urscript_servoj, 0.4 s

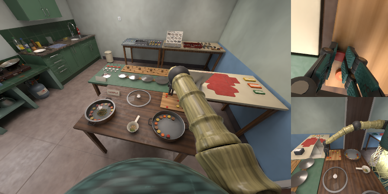R joints 95 -3 -29 46 36 -56 92, 982 -342 36, -1 -1 -100, -92 40 1, 20. Torso joints 750. Camera 133 -4 803, 72 -3 -69, -4 -100 0
servoj([1.6598, -0.0602, -0.5069, 0.7993, 0.6208, -0.9813, 1.6068])
rq_move(209)
set_torso([0.750])

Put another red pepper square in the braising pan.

servoj([1.7344, -0.0815, -0.4978, 0.8911, 0.6166, -0.9730, 1.5783])
rq_move(216)
